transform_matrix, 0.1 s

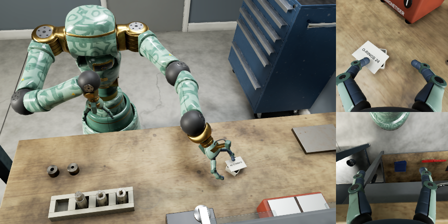R 358 6 870, 0 0 -100, 0 100 0, 83, tips 0 -50 96, 0 49 97. L 646 383 931, 53 55 -64, 74 -68 3, 63, tips 0 35 90, 0 -39 91. Camera 987 134 1585, -66 13 -74, 15 99 4
right matrix: -1.000 0.000 -0.001 0.358 0.000 1.000 -0.002 0.006 0.001 -0.002 -1.000 0.870; gripper: 0.083; thumb: 0.000 -0.050 0.096; index: 0.000 0.049 0.097
left matrix: 0.417 0.735 0.534 0.646 0.483 -0.677 0.555 0.383 0.770 0.027 -0.638 0.931; gripper: 0.063; thumb: 0.000 0.035 0.090; index: 0.000 -0.039 0.091

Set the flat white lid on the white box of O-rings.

right matrix: -1.000 0.000 -0.001 0.358 0.000 1.000 -0.002 0.006 0.001 -0.002 -1.000 0.869
left matrix: 0.416 0.735 0.535 0.646 0.484 -0.677 0.554 0.383 0.770 0.028 -0.638 0.931; gripper: 0.059; index: 0.000 -0.035 0.091
